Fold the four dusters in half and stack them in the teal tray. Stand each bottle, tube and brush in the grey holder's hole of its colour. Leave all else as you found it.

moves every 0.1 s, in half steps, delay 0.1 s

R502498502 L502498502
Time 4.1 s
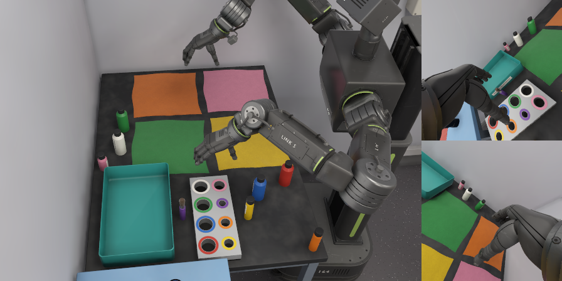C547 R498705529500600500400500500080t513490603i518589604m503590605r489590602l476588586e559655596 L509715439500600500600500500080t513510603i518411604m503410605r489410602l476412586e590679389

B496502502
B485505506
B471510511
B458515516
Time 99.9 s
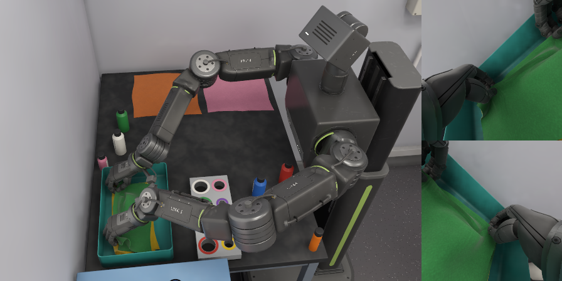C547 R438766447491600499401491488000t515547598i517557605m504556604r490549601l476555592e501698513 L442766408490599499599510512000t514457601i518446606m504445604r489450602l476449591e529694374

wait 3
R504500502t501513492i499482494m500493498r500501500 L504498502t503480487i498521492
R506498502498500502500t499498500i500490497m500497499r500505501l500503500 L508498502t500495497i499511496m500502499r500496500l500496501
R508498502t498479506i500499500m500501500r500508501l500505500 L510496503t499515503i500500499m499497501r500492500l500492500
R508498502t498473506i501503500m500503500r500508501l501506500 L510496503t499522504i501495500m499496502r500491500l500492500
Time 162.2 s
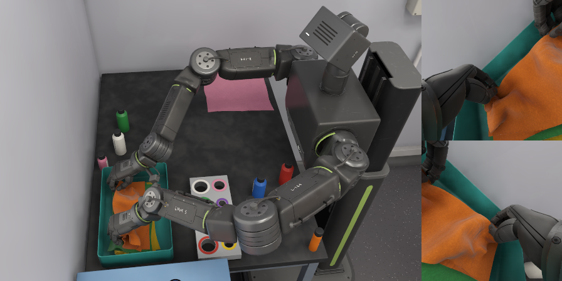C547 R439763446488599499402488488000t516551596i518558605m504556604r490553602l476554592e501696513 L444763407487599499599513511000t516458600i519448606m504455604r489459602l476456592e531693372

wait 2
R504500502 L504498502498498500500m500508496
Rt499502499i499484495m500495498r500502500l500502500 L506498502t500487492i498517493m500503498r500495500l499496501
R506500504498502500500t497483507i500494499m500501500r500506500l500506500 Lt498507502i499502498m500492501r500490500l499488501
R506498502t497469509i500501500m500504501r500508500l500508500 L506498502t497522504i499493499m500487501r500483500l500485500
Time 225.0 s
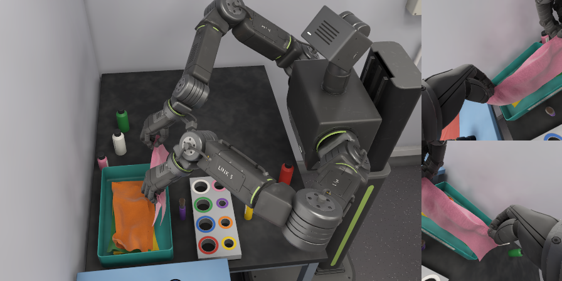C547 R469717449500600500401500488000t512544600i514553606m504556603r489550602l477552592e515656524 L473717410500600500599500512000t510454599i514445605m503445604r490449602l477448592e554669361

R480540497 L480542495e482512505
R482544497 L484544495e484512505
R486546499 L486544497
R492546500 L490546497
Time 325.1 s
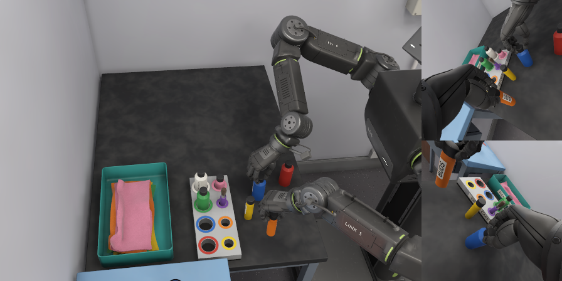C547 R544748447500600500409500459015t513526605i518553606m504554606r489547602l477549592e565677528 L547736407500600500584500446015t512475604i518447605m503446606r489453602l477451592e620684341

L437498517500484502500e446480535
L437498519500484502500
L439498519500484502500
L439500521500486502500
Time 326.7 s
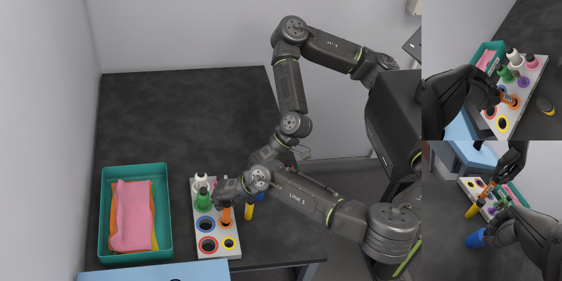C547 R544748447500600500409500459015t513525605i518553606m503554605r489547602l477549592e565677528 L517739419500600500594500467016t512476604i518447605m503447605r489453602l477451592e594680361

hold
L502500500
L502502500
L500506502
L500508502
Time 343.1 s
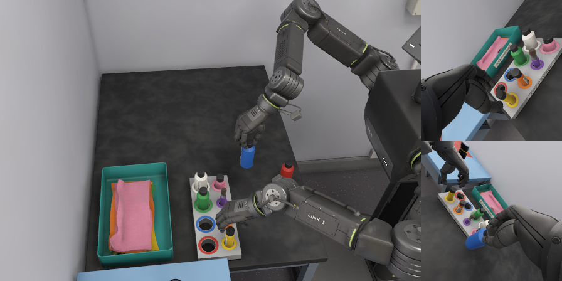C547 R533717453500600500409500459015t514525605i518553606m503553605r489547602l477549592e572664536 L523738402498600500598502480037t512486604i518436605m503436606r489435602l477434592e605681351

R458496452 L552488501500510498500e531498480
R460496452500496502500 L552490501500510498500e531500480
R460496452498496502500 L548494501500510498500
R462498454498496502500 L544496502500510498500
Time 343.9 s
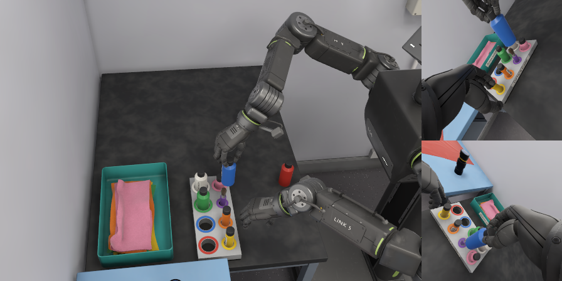C547 R518717435500600500411500455015t513525605i518553606m503553605r489547602l477549592e567669517 L539736402500600500595500469037t512486604i518436605m503436606r489435602l477434592e616681344

R467500450 L539496516500510500500
R468500452498498502500 L539496518500510498500
R470500456498498502500 L539498520500510498500
R472500460498496502500 L541498522500510500500
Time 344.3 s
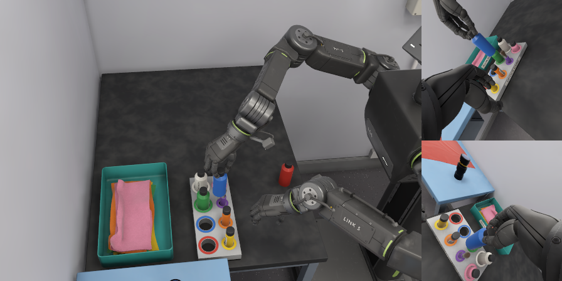C547 R512717426500600500412501453015t513525605i518553606m503553605r489547602l477549592e566672506 L545735404500600500593500464037t512486604i518436605m503436606r489435602l477434592e619682342

R474506465e501534444 L543498524500510500500
R476512469e499544448 L545498526500510500500e510496497
R479526475500498502500e496552456 L544500532500512498500
R481540481e496552464 L544502536500514500500
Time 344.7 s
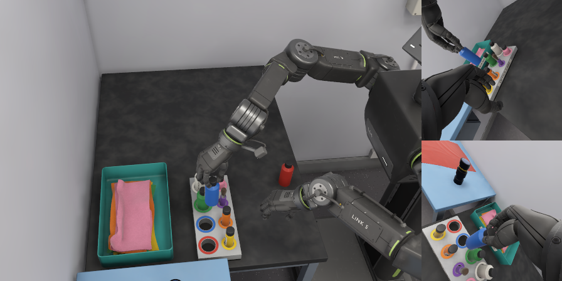C547 R507718419500600500412500452015t513525605i518553606m503553605r489547602l477549592e566678496 L552735408500600500591500458037t512486604i518436605m503436606r489435602l477434592e622682341

R485552489e495548474 L540504538500512500500
R492552494e495546486 L534502532500510500500
R498548498e494540494 L527500525
R502542500 L519500521500504498500
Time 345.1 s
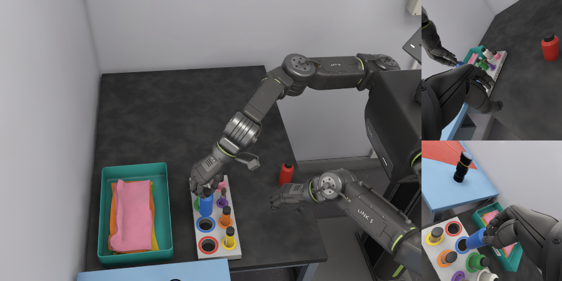C547 R504726416500600500413500451015t513525605i518553606m503553605r489547602l477549592e565686492 L559736414499600500588500452037t512486604i518436605m503436606r489435602l477434592e622681341

R502538502 L515500517500504498500
R502532502 L511500513
R502526502t500518494 L508498508
R502522502 L506498506
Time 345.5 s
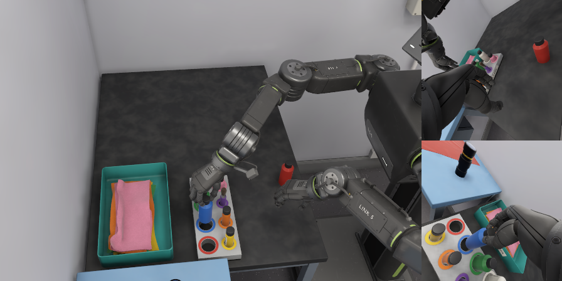C547 R503734416500600500413500451015t513525605i518553606m503553605r489547602l477549592e564691492 L562736417500600500586500450037t512486604i518436605m503436606r489435602l477434592e621681341

R502516504
R502510504
R502504502
hold
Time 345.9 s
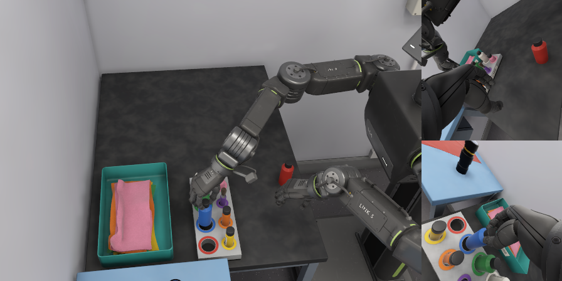C547 R503737416500600500413500451015t512525605i518553606m503554605r489547602l477549592e564692492 L562736417500600500586500449037t512486604i518436605m503436606r489435602l477434592e621681342

R504498502
hold
hold
hold
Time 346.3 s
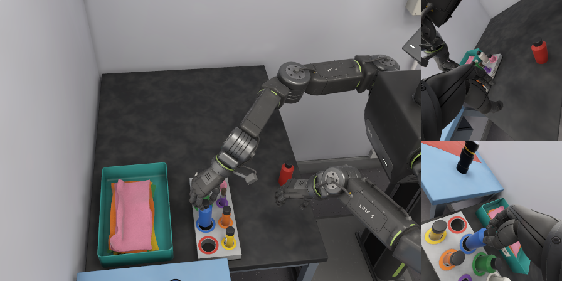C547 R503738416500600500413500451015t512525605i518553606m503554605r489547602l477549592e564692492 L562736417500600500586500449037t512486604i518436605m503436606r489435602l477434592e621681342

Rt503517494
hold
R502498504
hold
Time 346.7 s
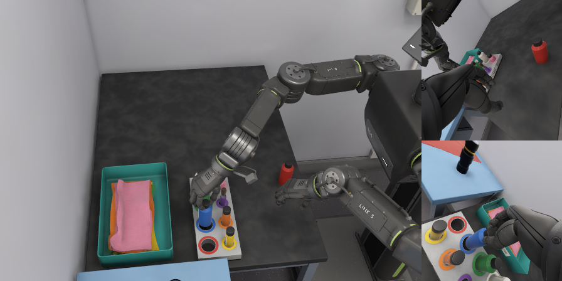C547 R503738416500600500413500451015t513525605i518553606m503554605r489547602l477549592e564692492 L562736417500600500586500449037t512486604i518436605m503436606r489435602l477434592e621681342

hold
hold
R504500502
R504502500
R506506500
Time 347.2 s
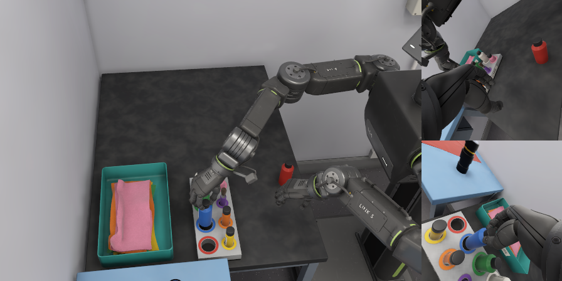C547 R503738416500600500413500451015t513525605i518553606m503554605r489547602l477549592e564692492 L562736417500600500586500449037t512486604i518436605m503436606r489435602l477434592e621681342

R506506500
R504506500
R504504502
hold
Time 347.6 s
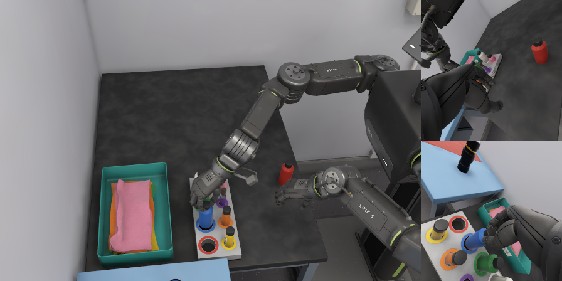C547 R504739415499600500413500451015t513525605i518553606m503554605r489547602l477549592e564693492 L562736417500600500586500449037t512486604i518436605m503436606r489435602l477434592e621681342

hold
R502498502
hold
hold
hold
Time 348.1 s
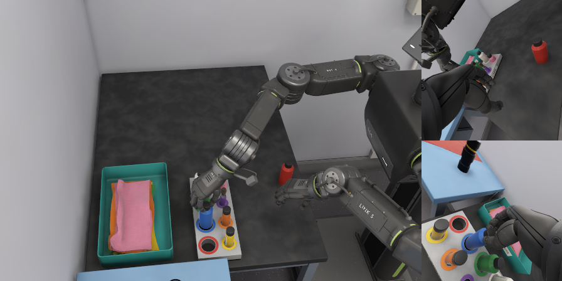C547 R504740415500600500413500451015t513525605i518553606m503554605r489547602l477549592e564693492 L562736417500600500586500449037t512486604i518436605m503436606r489435602l477434592e621681342

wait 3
R502500502
R502504502
R504508502e498518496
R504510502
R504512504
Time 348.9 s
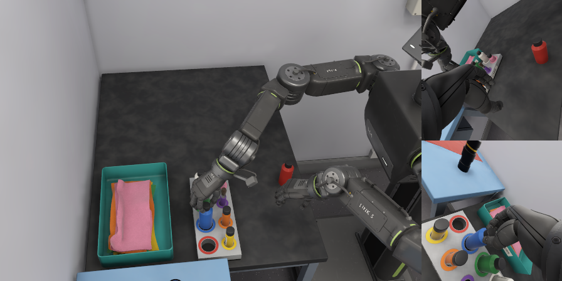C547 R504740415500600500413500451015t513525605i518553606m503554605r489547602l477549592e564694492 L562736417500600500586500449037t512486604i518436605m503436606r489435602l477434592e621681342

R502512504498500500500
R502512504
R502510504496500500500
R502510506
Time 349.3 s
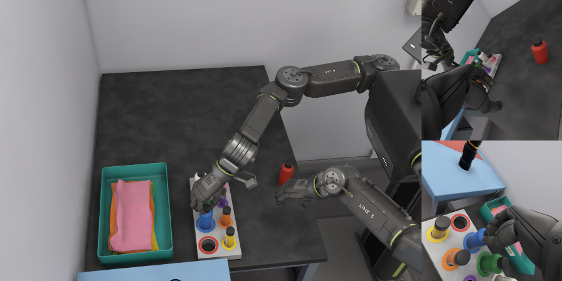C547 R504743415500600499413500451015t513525605i518553606m503554605r489547602l477549592e564696492 L562736417500600500586500449037t512486604i518436605m503436606r489435602l477434592e621681342

R504510506496500500500
R504512504
R504512504
R502512502
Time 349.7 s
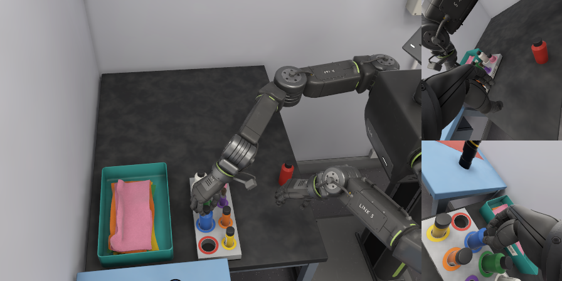C547 R504745416500600497413499451015t513525605i518553606m503554605r489547602l477549592e563698494 L562736417500600500586500449037t512486604i518436605m503436606r489435602l477434592e621681342

hold
R502502502
hold
hold
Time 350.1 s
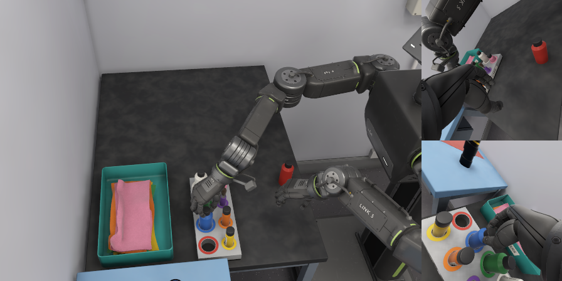C547 R504747416500600497413499451015t513525605i518552606m503553605r489547602l477549592e563699494 L562736417500600500586500449037t512486604i518436605m503436606r489435602l477434592e621681342

Rt500509498i500493498m500497499
Rt500501500i500501500m500500501
Rt500499500m500501500r500501500l500501500
Rt500499500i500502500m500502500r500502500l500502500
Rt500498500i500502500m500502500r500503500l500503500
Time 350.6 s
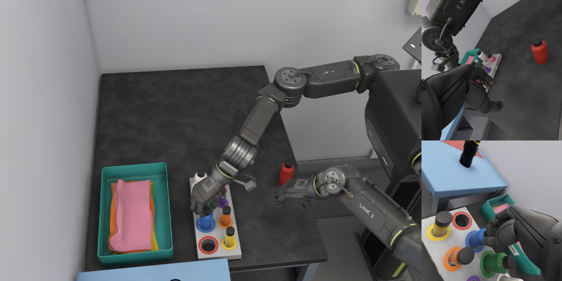C547 R504747416500600497413499451018t512523605i518554606m503554606r489547602l477549592e563699494 L562736417500600500586500449037t512486604i518436605m503436606r489435602l477434592e621681341

Rt500498500i500503500m500503500r500504500l500504500
Rt500493500i500508500m500508500r500511500l500509500
Rt500492500i500509500m500509500l500511501
Rm500505500r500510500l500511500
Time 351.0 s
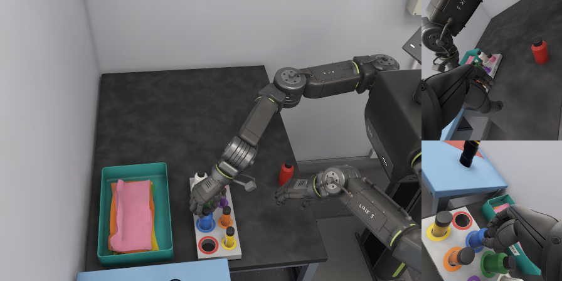C547 R504747416500600497413499451026t512520605i518558606m503559605r489553602l476554592e563699494 L562736417500600500586500449037t512486604i518436605m503436606r489435602l477434592e621681342

Rr500507500l500507500
Rt500500499
hold
hold
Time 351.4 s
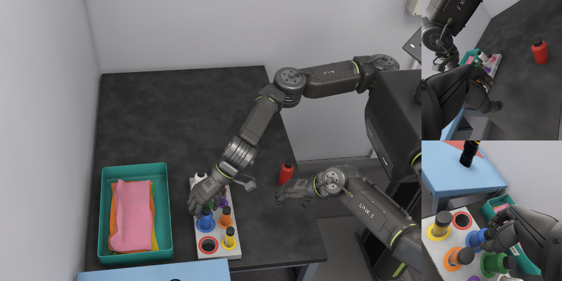C547 R504747416500600497413499451037t512515605i518565606m503564605r489564602l476565592e563699494 L562736417500600500586500449037t512486604i518436605m503436606r489435602l477434592e621681342

Ri500499499
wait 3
R502494502 L502500504
R502488502
R504480502 L502498504
R504474502 L502498504500500502500
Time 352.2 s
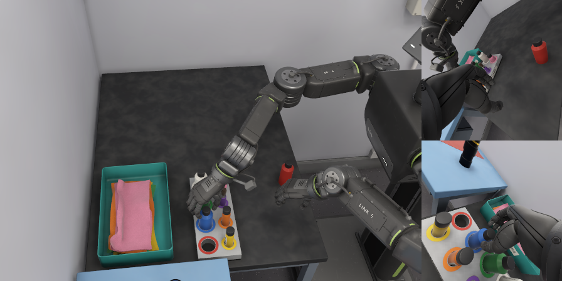C547 R504746416500600497413499451036t512515604i518564605m503564605r489564602l476566592e563698494 L562736417500600500586500449037t512486604i518436605m503436606r489435602l477434592e621681342

R502468502 L504498506
R502464504502500498500 L503498510
R502464504 L503496512
R503466514 L503496516500502500500
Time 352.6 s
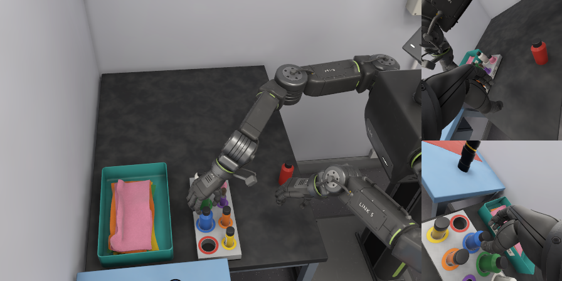C547 R504741416501600498413500451036t512515604i518564605m503564605r489564602l476566592e563696494 L563736418500600500586500449037t512486604i518436605m503436606r489435602l477434592e620680342

R505468528502500500500 L503496520
R505470548502500502500 L505498528
R505472566 L504498534
R506476576502502502500 L506498538
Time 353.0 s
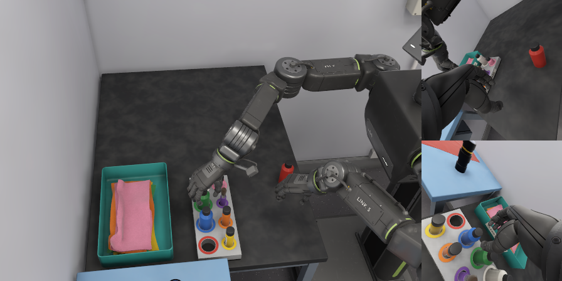C547 R504735421500600499413500451036t512515604i518564605m503564605r489564602l476566592e562692498 L563736422500600500586500449037t512486604i518436605m503436606r489435602l477434592e618679343

R506480580e492494578 L506496538
R508484577 L506498540500502500500
R508486573500502498500 L506498540e467482526
R508488571 L506500542500502500500e464484528
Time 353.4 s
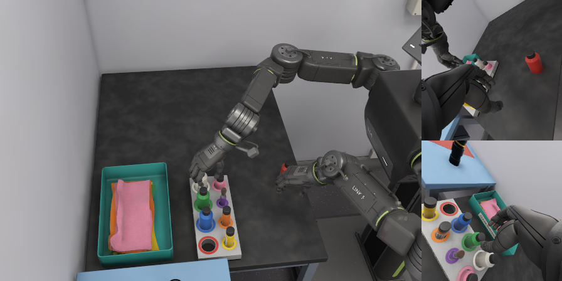C547 R505732434499600500412499452036t512515604i518564605m503564605r489564602l476566592e561690512 L564735428500600500586500448037t512486604i518436605m503436606r489435602l477434592e612677347

R508490571 L506498542e466482530
R510490569 L506500544500502500500
R510490569 L506498544
R512490569 L506500546500502500500
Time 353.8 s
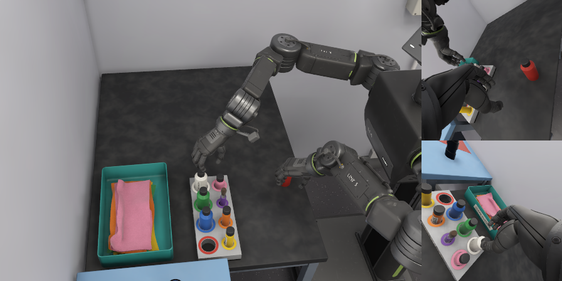C547 R506730446499600500412499453036t512515604i518564605m503564605r489564602l476566592e562690524 L564735436500600500585500448037t512486604i518436605m503436606r489435602l477434592e606674352

R512492569500502500500 L506500546500502502500
R513492567 L505500548
R511494567 L507500550500502500500
R511494567 L509500553500502500500
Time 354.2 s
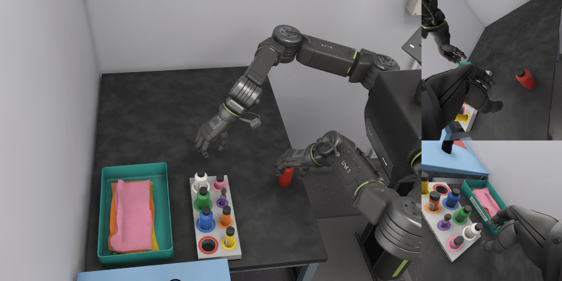C547 R508729458499600499412499453036t512515604i518564605m503564605r489564602l476566592e564689536 L565735444499600499585500447037t512486604i518436605m503436606r489435602l477434592e600672359

R512492569502502498500 L509502557502504500500e463486550
R512492569 L509504561e461490556
R513492567 L509508565
R513494565500502500500 L509514559
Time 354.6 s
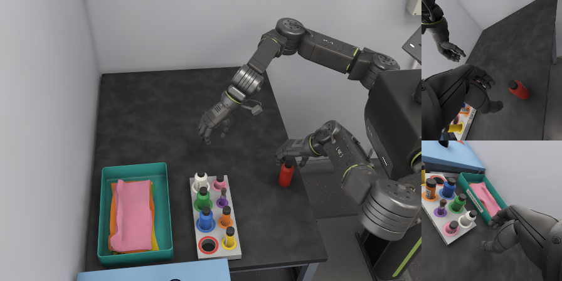C547 R510728469499600500411499454036t512515604i518564605m503564605r489564602l476566592e568689546 L566736453500600500584500445037t512486604i518436605m503436606r489435602l477434592e593670368

R513494565 L508518546
R513496561 L506524530
R511496555 L505530518
R510498545 L504534508
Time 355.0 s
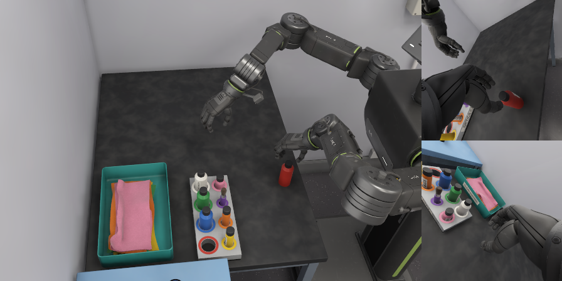C547 R512727482499600500411499455036t512515604i518564605m503564605r489564602l476566592e573690555 L567740462500600500584500445037t512486604i518436605m503436606r489435602l477434592e587671377

R508498536 L502534502
R509498528 L502532500
R507498522 L502528498
R505498514 L502522498
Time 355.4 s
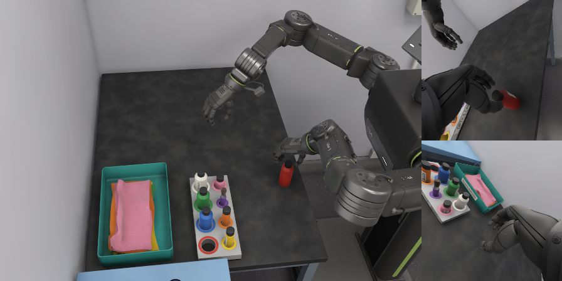C547 R513727488499600500411499455036t512515604i518564605m503564605r489564602l476566592e576691561 L567746463500600500584500445037t512486604i518436605m503436606r489435602l477434592e584675378

R504498508 L502514498
hold
hold
hold
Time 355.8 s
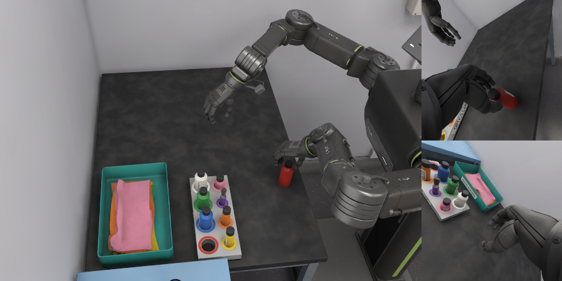C547 R513727490500600500411499455036t512515604i518564605m503564605r489564602l476566592e577691562 L567748463500600500584500445037t512486604i518436605m503436606r489435602l477434592e583678379

R502500500
hold
R502500498 L502500498
R502500496 L502500496e502494500
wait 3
